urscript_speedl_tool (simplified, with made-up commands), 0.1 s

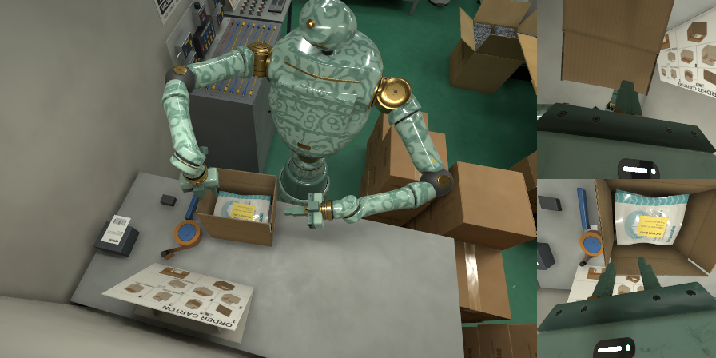R -216 819 397, 5 100 -4, 99 -4 13, 40. L 52 889 363, -95 30 9, -9 0 -100, 0. Base. Camera 1148, -2 87 49, 100 2 0

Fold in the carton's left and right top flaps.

right: speedl(in_tool([0.034, -0.043, -0.013, 0.18, -0.02, 0.78]), a=5)
right: rq_move(163)
left: speedl(in_tool([0.000, 0.000, 0.000, 0.00, 0.00, 0.00]), a=5)
left: rq_move(254)
set_base([0.000, 0.000, 0.00])
